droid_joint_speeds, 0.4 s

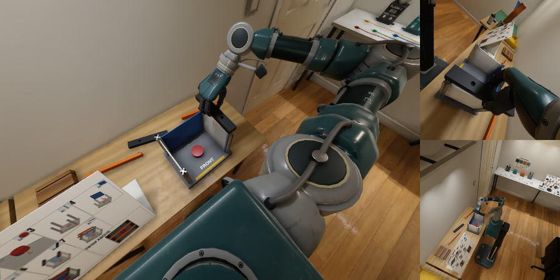R joints 78 87 -80 118 122 -71 -66, 367 -259 251, 1 0 -100, -1 100 0, 29, tips 15 24 124, 24 68 126, 6 68 125, -10 42 56, -22 41 51. Torso joints 738. Base. Head -37 62. Camera 102 -44 660, 37 -28 -89, -60 -80 0

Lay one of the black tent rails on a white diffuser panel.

[-0.11, 0.02, -0.07, 0.03, -0.05, 0.10, -0.15, 0.85, 0.000, 0.000, 0.000, 0.000, 0.000, 0.000, 0.000, 0.000, 0.000, 0.000, 0.000, 0.000, 0.000, 0.000, 0.000, 0.000, 0.000, 0.000, 0.000, 0.00, 0.00]
